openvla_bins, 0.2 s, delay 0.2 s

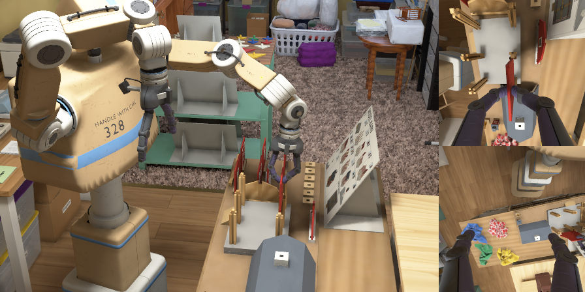R -140 -11 1425, 1 89 46, 40 -43 81, 126, tips 0 -74 146, 0 74 147. L 189 98 1844, -6 88 47, 99 13 -11, 0, tips 0 5 145, 0 -10 146. Base. Camera 1181, -1 -89 -46

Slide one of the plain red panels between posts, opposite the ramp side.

128 128 128 128 128 128 255 128 128 128 128 128 128 128 130 129 128 128 128 0 128 128 128 128 128 128 128 128 128
